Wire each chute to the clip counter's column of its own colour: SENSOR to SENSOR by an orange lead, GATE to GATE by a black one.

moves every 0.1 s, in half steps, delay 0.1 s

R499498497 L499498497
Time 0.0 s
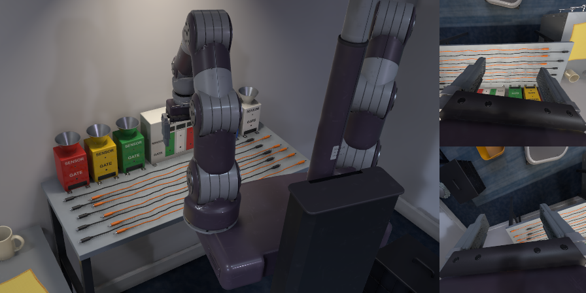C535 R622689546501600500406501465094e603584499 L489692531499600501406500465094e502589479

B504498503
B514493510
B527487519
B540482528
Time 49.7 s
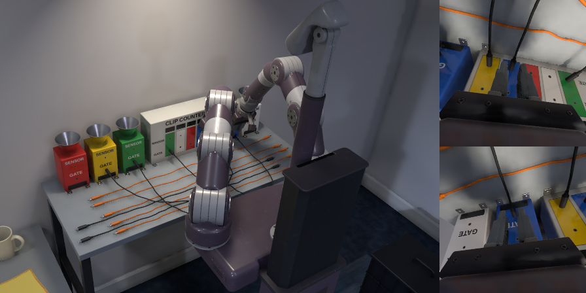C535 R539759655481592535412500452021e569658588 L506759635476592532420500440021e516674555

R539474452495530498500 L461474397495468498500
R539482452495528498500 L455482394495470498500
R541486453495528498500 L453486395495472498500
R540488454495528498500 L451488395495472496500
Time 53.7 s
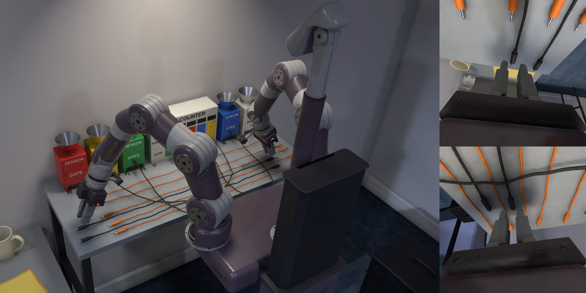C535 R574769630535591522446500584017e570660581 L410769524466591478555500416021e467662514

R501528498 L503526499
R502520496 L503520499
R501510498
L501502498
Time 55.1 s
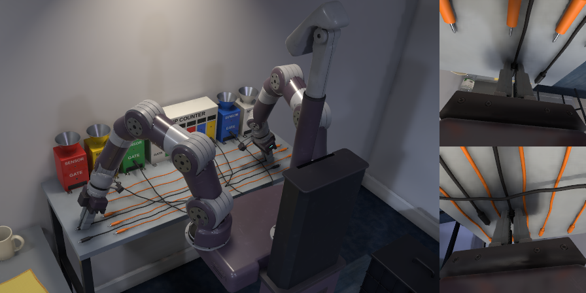C535 R573776630534591522446500584011e569664584 L410776524465591478555501416011e464667516

R510412478500492500500 L516410483501508498500
R517402466497486501500 L523400473501514498500
R523402458497480503500e546440411 L529400465501520498500e569438443
R528408451497476503500 L532408457502524496500
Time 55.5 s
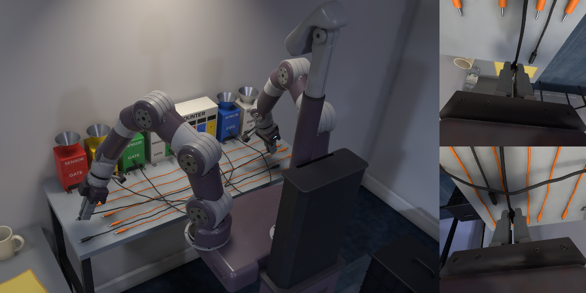C535 R575760626532592524441499581011e574653573 L413760521465592481549500413011e473655509

R531416446495472502500 L536414453502528495500
R525422443495468502500 L534422454501532494500
R511438450495464502500 L527436464500536496500
R499452458495464502500 L518450475500538496500
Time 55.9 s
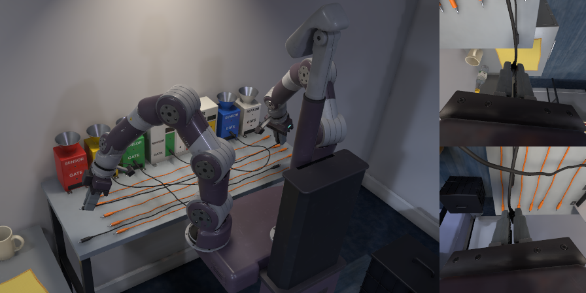C535 R580742615524593528425499567011e585642552 L420742512464593489530501405011e489644497

R483464468495464502500 L509464489500538496500
R472474474495462502500 L503474497501538494500
R462484481495462502500 L498484505501536494500
R456490487495462502500 L492490512500536496500
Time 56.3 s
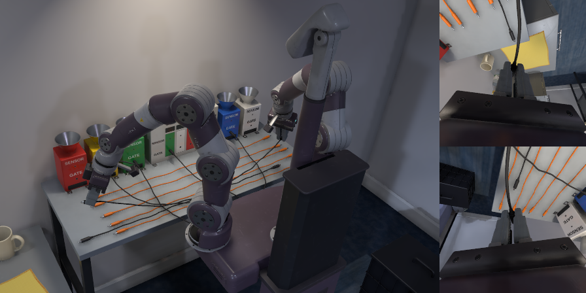C535 R577734607515594531410500544011e590639539 L423734508465594499503500400011e496640492

R449498491495462502500 L487496518499538497500
R443504494495462502500 L486502522500538496500
R439508499495462502500 L483508528500538496500
R433512503497462503500 L481510533501538498500
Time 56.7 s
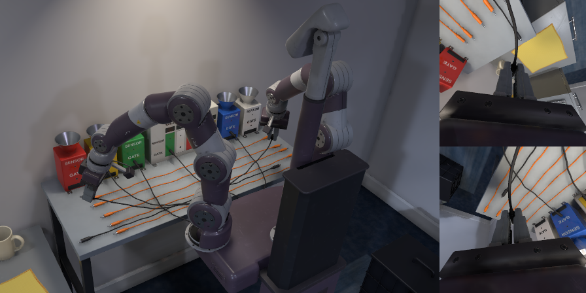C535 R567734605507595531402501519011e590639539 L421733512470595507476500403011e493640492

R426516509499462502500 L476516540500538500500
R422522513499462502500 L473522545502536501500
R415530519501460503500 L470530552503536503500
R410536525503462503500 L467536560503536503500
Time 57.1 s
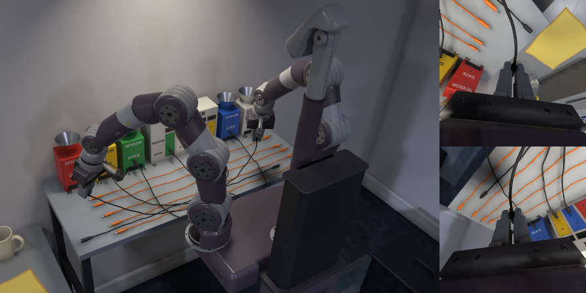C535 R552737607499595530400501492011e584640546 L415737520474595515450500413011e485643495

R407542531505464504500 L462542566505534504500
R408546533506468505500 L460546570506532505500
R410548539508470506500 L459546572507530508500
R413548542508472506500 L459546572507526508500
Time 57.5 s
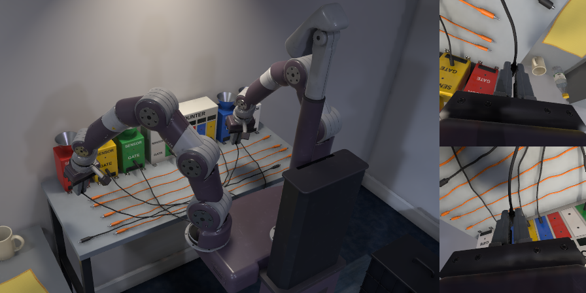C535 R533746614490595531406501467011e572645558 L407746534477595523430500429011e472650501

R420548547508474506500 L458546573507524508500
R428544549510478507500 L459544572509520509500
R444538547510484507500 L464538561510516507500
R463528538508488506500 L473526545508510506500
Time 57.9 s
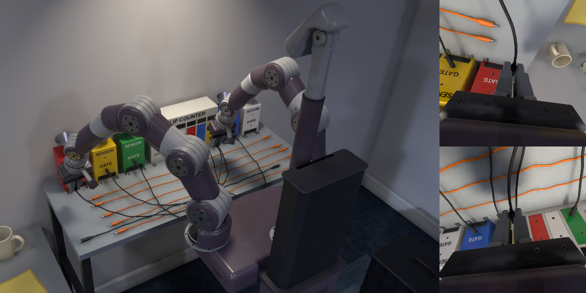C535 R515756624482593533413500450011e560654570 L398757549478592531418500442011e461660509

R483514523 L487512525
hold
R502496501 L502496501
hold
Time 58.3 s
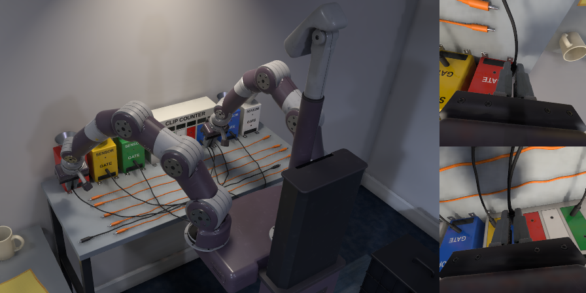C535 R510760629478591535416500446011e556658574 L394761555477591536416500446011e457666512

hold
R478506490 L520506513
R456514480 L538512528
R453522483 L535520533
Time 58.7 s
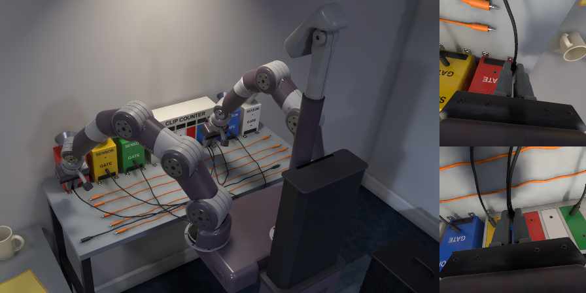C535 R508761628478591535416500446011e555659574 L395761557477591536416500446011e458666513

R463524494 L523522532
R473518506 L508518526
R483512514 L497510521
R489504515 L493502515
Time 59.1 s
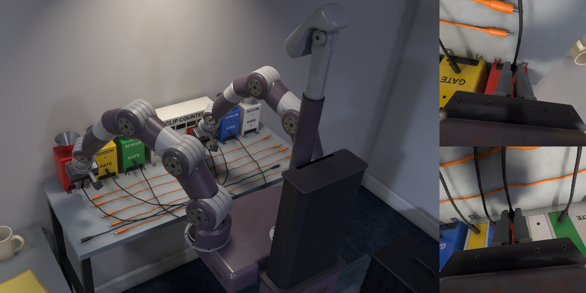C535 R499765627478591535416500446011e549664574 L400766563477591536416500446011e459667517

R494498513 L494498513
R496498509 L495496511
R495498511 L496498509
R494498513 L495498511
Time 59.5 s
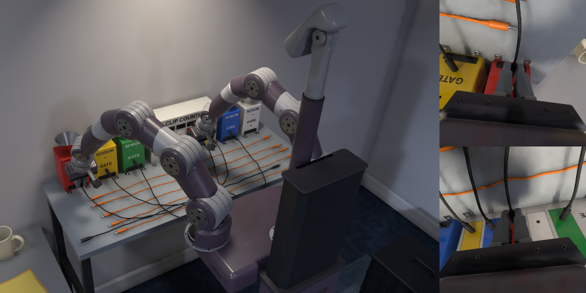C535 R497766630478591535416500446011e547666576 L398766566477591536416500446011e458669519

R494498513 L495498511
R495498511 L495498511
hold
hold
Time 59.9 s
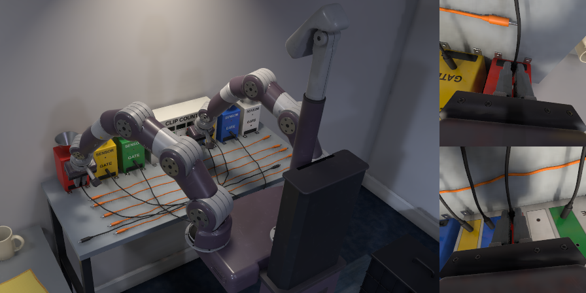C535 R496766631478591535416500446011e546667578 L398766567478591535416500446011e457670520

hold
R492498514 L492498514
R488498521 L488498521
R486498522 L488498523
R488498521 L489498519
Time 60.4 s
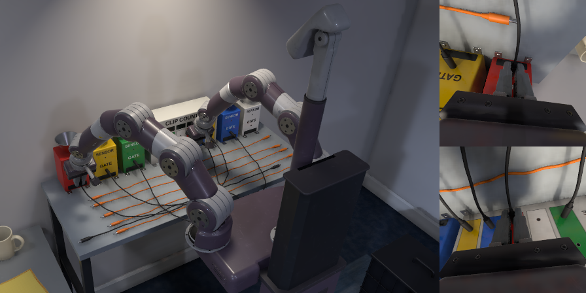C535 R496766632479591534416501446011e546668578 L397766568478591535416500446011e456671521

R490498517 L490498517
R491498516 L491498516
R495498511 L495498511
R498498504 L498498504
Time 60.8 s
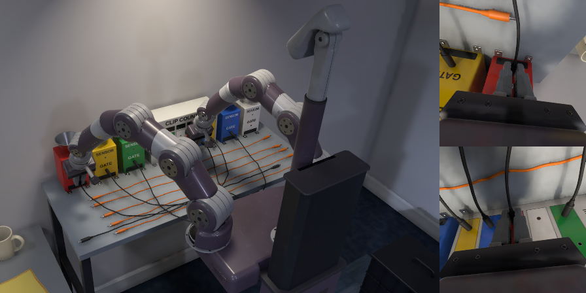C535 R496766633479592534416501446011e545668579 L397766569478591534416500446011e456672521

R502498501 L502498501
R503498497 L503498497
hold
hold
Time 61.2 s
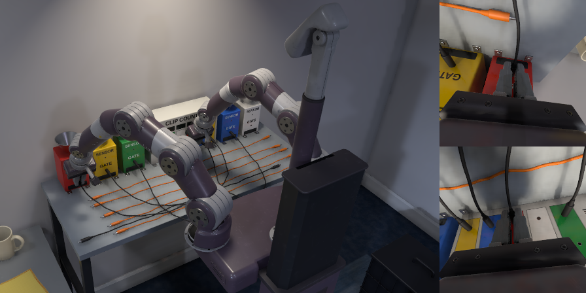C535 R496766633478591535416500446011e546667578 L397766569477591535416500446011e457671520

hold
hold
R504498495
R507496494
hold
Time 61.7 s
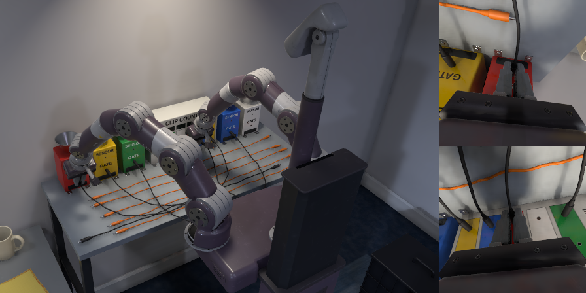C535 R496766633477591536416500446011e546667578 L397766569477591536416500446011e457670520

hold
R505498494500500500510 L503498497500500500510
hold
R503496497
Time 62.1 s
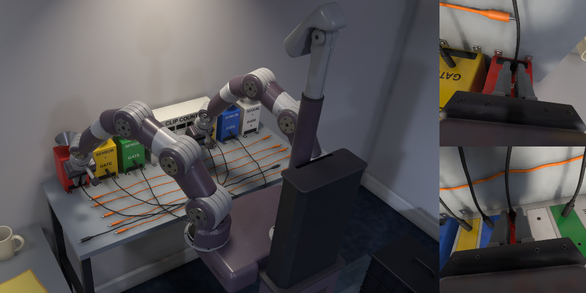C535 R496766632477591536416500446021e547667577 L397766568477591536416500446021e457670520

hold
R503494499498502499500 L503494499
R507468490496508498500 L509468489496494498500
R517442477495514498500 L520442476493484497500
